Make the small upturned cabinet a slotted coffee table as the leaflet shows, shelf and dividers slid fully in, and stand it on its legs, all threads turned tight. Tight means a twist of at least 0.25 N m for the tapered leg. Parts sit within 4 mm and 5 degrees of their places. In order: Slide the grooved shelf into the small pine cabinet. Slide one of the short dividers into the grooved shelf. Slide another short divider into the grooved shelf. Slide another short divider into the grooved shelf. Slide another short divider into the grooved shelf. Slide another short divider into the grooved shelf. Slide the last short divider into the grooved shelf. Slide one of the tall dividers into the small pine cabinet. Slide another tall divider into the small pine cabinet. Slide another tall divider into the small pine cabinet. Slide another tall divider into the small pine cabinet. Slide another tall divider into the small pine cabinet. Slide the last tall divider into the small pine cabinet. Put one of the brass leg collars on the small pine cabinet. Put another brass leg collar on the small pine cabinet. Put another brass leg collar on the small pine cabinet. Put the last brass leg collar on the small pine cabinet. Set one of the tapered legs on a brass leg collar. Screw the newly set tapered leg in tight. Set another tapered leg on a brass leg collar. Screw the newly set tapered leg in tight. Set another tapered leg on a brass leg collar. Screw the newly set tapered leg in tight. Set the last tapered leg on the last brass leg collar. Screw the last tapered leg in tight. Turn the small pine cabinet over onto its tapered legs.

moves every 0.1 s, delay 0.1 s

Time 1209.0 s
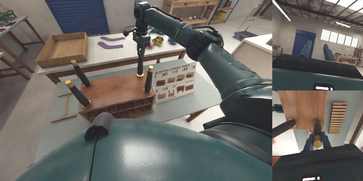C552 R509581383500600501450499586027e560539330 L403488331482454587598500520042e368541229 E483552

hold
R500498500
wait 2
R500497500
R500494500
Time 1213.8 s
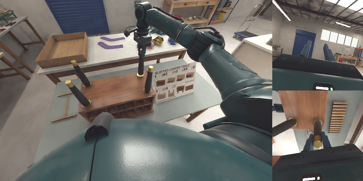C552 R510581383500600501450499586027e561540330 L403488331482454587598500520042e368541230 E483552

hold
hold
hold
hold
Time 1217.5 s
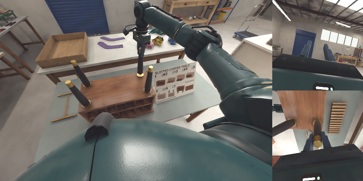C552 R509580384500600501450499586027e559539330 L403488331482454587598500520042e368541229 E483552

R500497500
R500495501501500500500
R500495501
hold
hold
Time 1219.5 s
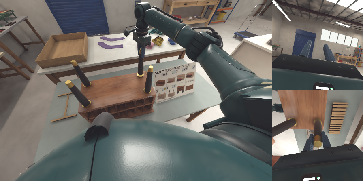C552 R510582384500600500450500586027e560540329 L403488331482454587598500520042e368541229 E483552

R500505499
R501505500499500499500
R500506499
R500499500500500500500
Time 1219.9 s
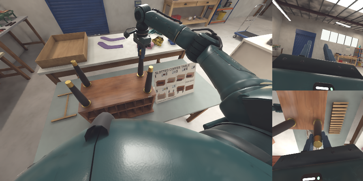C552 R510583384500600501450500586027e560541330 L403488331482454587598500520042e368541229 E483552

hold
hold
hold
hold
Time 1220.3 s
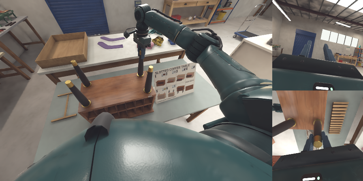C552 R510583384500600501450500586027e560541329 L403488331482454587598500520042e368541229 E483552

hold
R500498499499500499500
R500496499
hold
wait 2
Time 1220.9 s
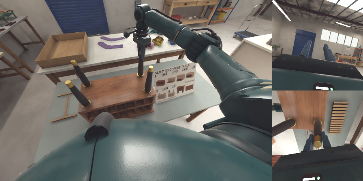C552 R510583383501600500450500586027e560540329 L403488331482454587598500520042e368541229 E483552

R500501499
R500504500500504500500
R500503500500523500500
R500501500500544500500
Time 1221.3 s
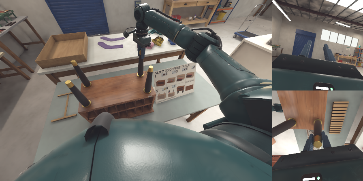C552 R510583384501600500456500590027e559541329 L403488331482454587598500520042e368541229 E483552

R500500499500553500500
R500500499501555500500
R500500499501555500500e501501500
R500500499501555499500
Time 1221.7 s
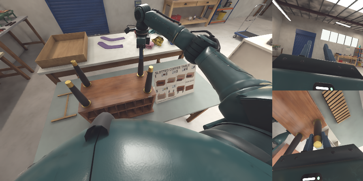C552 R510583384500600500533500595027e559542329 L403488331482454587598500520042e369541229 E483552

R500500498501556499500
R500500498501556499500
R500500498501555499500
R499500498500555499500
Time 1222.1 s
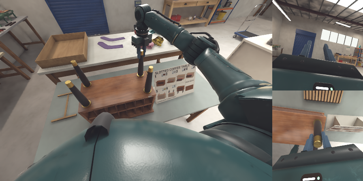C552 R510583384500600500592500539027e559545329 L403488331482454587598500520042e368541229 E483552

R499500498500555499500e498501500
R499500498500555499500
R499500498500556499500
R499500498500556499500
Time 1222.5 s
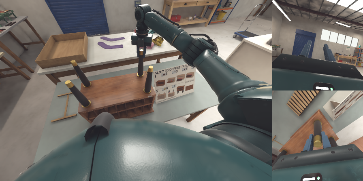C552 R510583384500600500591500458027e558546329 L403488331482454587598500520042e368541229 E483552

R498500498500555499500
R498500498500555499500
R498500498500555500500e498502500
R498500498500556500500
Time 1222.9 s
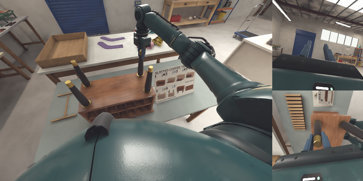C552 R510583384501600500530500405027e557548329 L403488331482454587598500520042e368541229 E483552

R498500498500555500500
R498500499501551500500
R498500499501533500500
hold
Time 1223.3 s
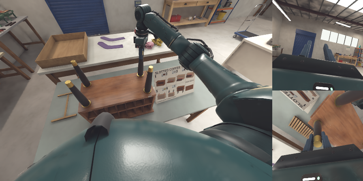C552 R510583384500600499455499411027e556550328 L403488331482454587598500520042e368541229 E483552

hold
hold
R500499500500500500500
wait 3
R499500499500477500511
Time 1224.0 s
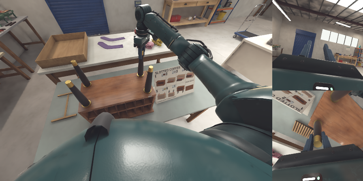C552 R510583384500600499451499413027e556550328 L403488331482454587598500520042e368541229 E483552

R498500499500454500500
R499500500500446500500
R500500500500446500500
R500501500499445500500
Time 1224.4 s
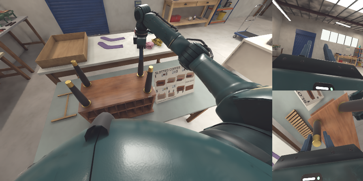C552 R510583383500600500513500401038e556548329 L403488331482454587598500520042e368541229 E483552

R500500500499445500500e503493501
R500500500499446501500
R500500500499446501500
R500500500499446500500
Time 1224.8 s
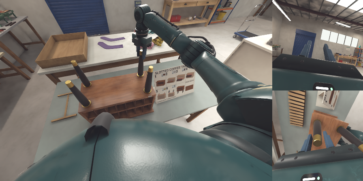C552 R510584383500600500581500442038e558546329 L403488331482454587598500520042e368541229 E483552

R500500500500445500500
R500500500500445500500
R501500500499446500500e502494501
R500500500499446500500
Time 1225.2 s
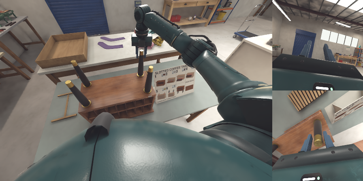C552 R510584383501600500598499520038e558545329 L403488331482454587598500520042e368541229 E483552

R500500501499446500500
R500500500499446500500
R500500500499445500500
R500500500499445501500e503495500
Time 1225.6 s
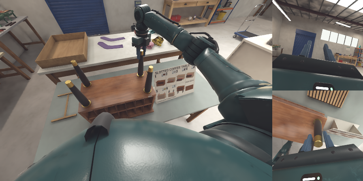C552 R510583383501600500553500585038e559543329 L403488331482454587598500520042e368541229 E483552

R500500500499446501500
R500500500500446500500
R500500500500445500500
R500500500499445500500
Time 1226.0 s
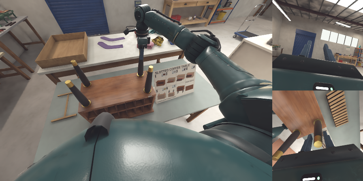C552 R510583383501600500474500597038e559542329 L403488331482454587598500520042e368541229 E483552

R500500500499446500500
R500500500499446500500e503494499
R500499500499446501500
R500499500499446501500
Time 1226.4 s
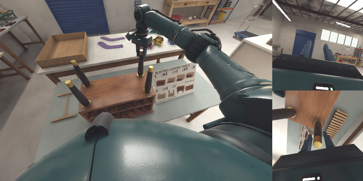C552 R510583383501600500412501547038e560540330 L403488331482454587598500520042e368541229 E483552

R500500500500445500500
R500500500500446500500
R500500500499450500500
R500500500499468500500
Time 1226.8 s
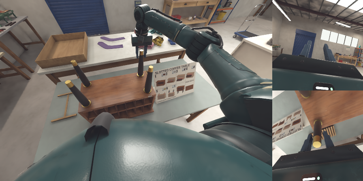C552 R510583383501600500405501469038e560540330 L403488331482454587598500520042e368541229 E483552

R500500500500488501500
hold
hold
R500500500500501500462
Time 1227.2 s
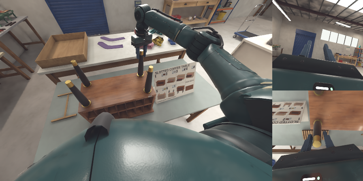C552 R510583383500600500413500451038e560540330 L403488331482454587598500520042e368541229 E483552

hold
hold
hold
R499500500500503500500
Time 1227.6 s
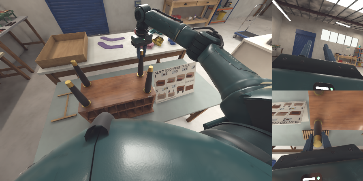C552 R510583384500600500413500451027e560540329 L403488331482454587598500520042e368541229 E483552

R499500500500522500500
R499500500500543499500e499499499
R499500500501553499500
R499500500501555499500
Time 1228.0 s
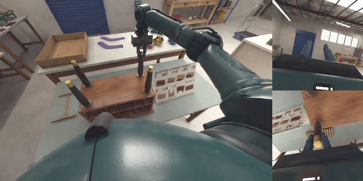C552 R510583384500600500400500492027e560540330 L403488331482454587598500520042e368541229 E483552

R499500500501554499500
R499500500500554500500
R500500499500554500500e500501500
R500500499501555499500
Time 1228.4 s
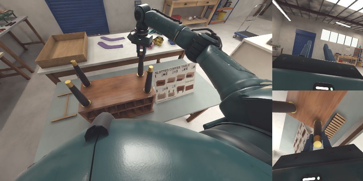C552 R510583384500600500426500567027e560541329 L403488331482454587598500520042e368541229 E483552

R500500499501555499500
R500500499501555500500
R500500499501554500500e501501500
R500500499501554500500
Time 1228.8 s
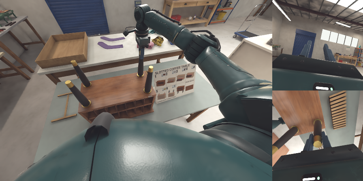C552 R510584384500600500499500600027e559542329 L403488331482454587598500520042e369541229 E483552

R500500499501555500500
R500500499501555499500
R500500498501555499500
R500500498501555499500
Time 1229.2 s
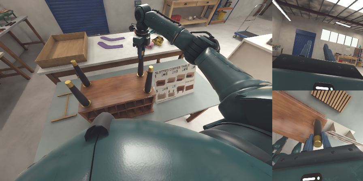C552 R510583384500600500573500569027e559544329 L403488331482454587598500520042e368541229 E483552

R500500498500554499500e499501500
R499500498500554499500
R499500498500554499500
R499500498500554499500
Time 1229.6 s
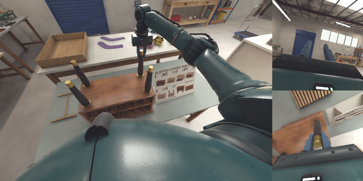C552 R510584384500600500600500495027e558545329 L403488331482454587598500520042e368541229 E483552

R499500498500554499500
R499500498500555499500
R498500498500555500500e498502500
R498500498500554500500
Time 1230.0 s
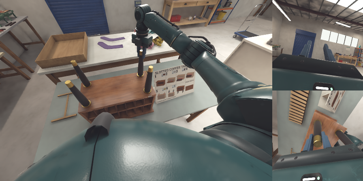C552 R510584384500600500564500423027e557547329 L403488331482454587598500520042e368541229 E483552

R498500498500554500500
R498500498501554500500
R498500499501554500500
R498500499501550500500
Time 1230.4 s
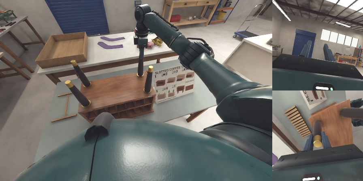C552 R510584384501600500488500401027e556549328 L403488331482454587598500520042e368541229 E483552

R498500499501532500500
hold
hold
hold
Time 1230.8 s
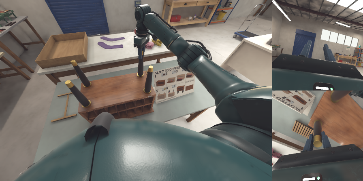C552 R510584384500600499451500413027e555550328 L403488331482454587598500520042e368541229 E483552

R500500500500500500500
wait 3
R499500499500477500511
R498500499500454500500
R499500500500445500500
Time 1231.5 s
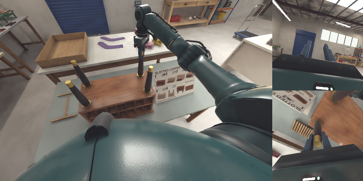C552 R510584383500600500472500404036e555550328 L403488331482454587598500520042e368541229 E483552

R500500500499445500500
R500500500499446500500
R500500500499446501500e505493501
R500500500499446501500
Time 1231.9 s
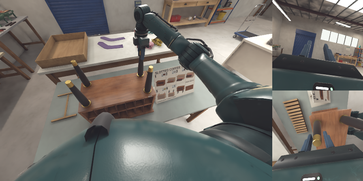C552 R510584383501600500551499414038e557548329 L403488331482454587598500520042e368541229 E483552

R501500500499446500500
R500500500500445500500
R500500500500445501500
R500500500499446500500
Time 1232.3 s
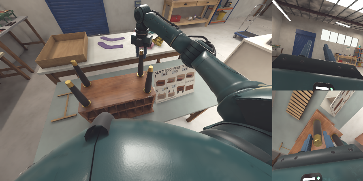C552 R510584383500600500598500479038e558546329 L403488331482454587598500520042e369541229 E483552

R500500500499446500500
R500500500499446500500e502493501
R501500500499446500500
R501500501499445500500
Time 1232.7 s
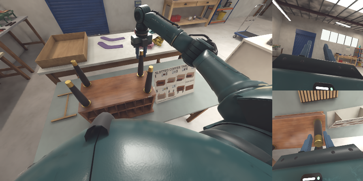C552 R510584383501600500582500557038e559544329 L403488331482454587598500520042e369541229 E483552

R500500500499445500500
R499499500500446501500
R499500500500446501500
R500500500499445500500e501495500
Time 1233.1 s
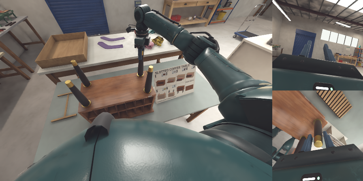C552 R510583383500600500515500599038e559543329 L403488331482454587598500520042e369541229 E483552

R500500500499446500500
R500500500499446500500
R500500500500445500500
R500500500500445500500
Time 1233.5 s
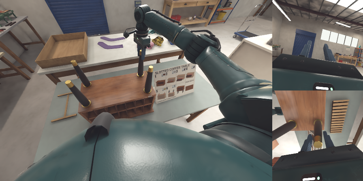C552 R510584383501600500438501579038e559542329 L403488331482454587598500520042e368541229 E483552

R501500500499445500500e502495500
R501500500499446500500
R500500501499446501500
R500500500499446501500
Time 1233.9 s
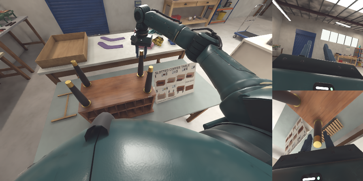C552 R510584383501600500400501508038e560540330 L403488331482454587598500520042e368541229 E483552

R500500500499449500500
R500500500500468500500
hold
hold
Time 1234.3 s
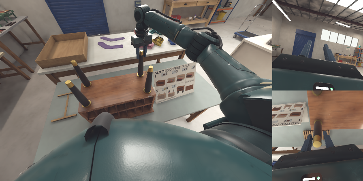C552 R510584384501600500413501451038e560540330 L403488331482454587598500520042e368541229 E483552

hold
R500500500500500500462
hold
hold
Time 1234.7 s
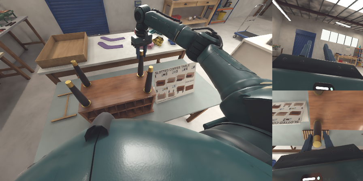C552 R510584384501600500413501451028e560540329 L403488331482454587598500520042e368541229 E483552

hold
hold
hold
R499500499500512500500
R499500499500534500500e500498500
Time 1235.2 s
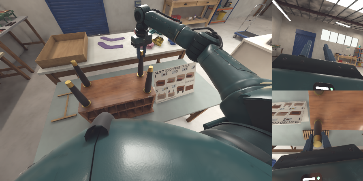C552 R510584384501600500409501458027e560540329 L403488331482454587598500520042e368541229 E483552

R499500499500549500500
R499500499501554500500
R499500499501555500500
R499500499501555500500
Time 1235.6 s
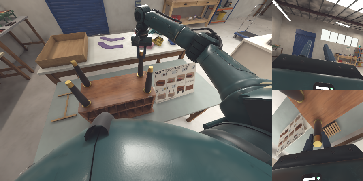C552 R510584383500600500405500532027e560541329 L403488331482454587598500520042e368541229 E483552

R499500499501556500500
R499500499500555500500e499501500
R499500499500555500500
R499500499501555500500
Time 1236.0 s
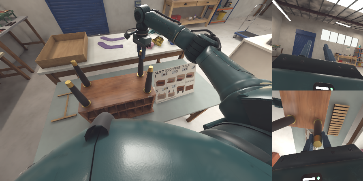C552 R510584384501600500459501591027e559542329 L403488331482454587598500520042e368541229 E483552

R499500499501555500500
R499500499501555500500
R499500499501555500500e500502500
R499500499501554499500
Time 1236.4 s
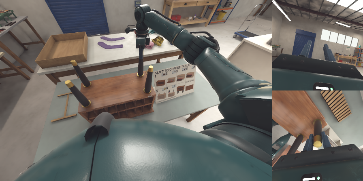C552 R510584384500600499539501592027e559543329 L403488331482454587598500520042e368541229 E483552

R499500499501554499500
R499500499501555499500
R499500498501556499500
R499500498501555499500e500501500
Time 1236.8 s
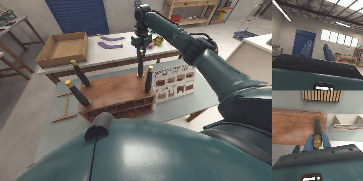C552 R510584384500600500594500535027e558545329 L403488331482454587598500520042e368541229 E483552

R499500498501555499500
R499500498500555499500
R499500498500555499500
R499500498500555499500
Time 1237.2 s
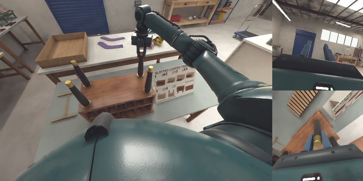C552 R510584384500600501589500455027e558547329 L403488331482454587598500520042e368541229 E483552

R499500498500555499500
R498500498500555499500
R498500498500555500500e496504500
R498500498500555500500
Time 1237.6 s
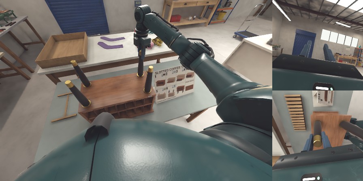C552 R510584384501600500529500404027e556549329 L403488331482454587598500520042e368541229 E483552

R498500499500554500500
R498500499501555500500e497503500
R498500499501543500500
R498500499501521500500
